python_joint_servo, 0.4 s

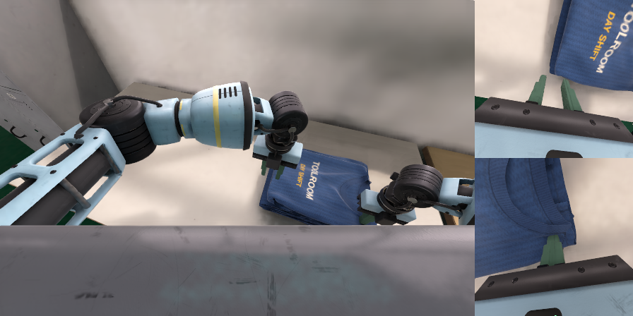R joints 68 81 -91 124 -113 68 69, 285 -385 879, 0 0 -100, -35 -94 0, 0. L joints 89 -3 -90 83 -99 90 -114, 384 -98 988, -1 0 -100, -34 -94 0, 31. Torso joints 515. Base. Head 0 52. Camera 90 0 1433, 62 0 -79, 0 -100 0
right.servo_j([1.180, 1.408, -1.588, 2.173, -1.970, 1.184, 1.204])
right.gripper.move(0.000)
left.servo_j([1.548, -0.049, -1.565, 1.446, -1.725, 1.566, -1.991])
left.gripper.move(0.031)
torso.move(0.515)
base.move(0.000, 0.000, 0.000)
head.move(0.000, 0.908)

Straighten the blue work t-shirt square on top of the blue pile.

right.servo_j([1.177, 1.423, -1.583, 2.142, -1.953, 1.168, 1.157])
right.gripper.move(0.001)
left.servo_j([1.548, -0.050, -1.565, 1.444, -1.725, 1.566, -1.991])
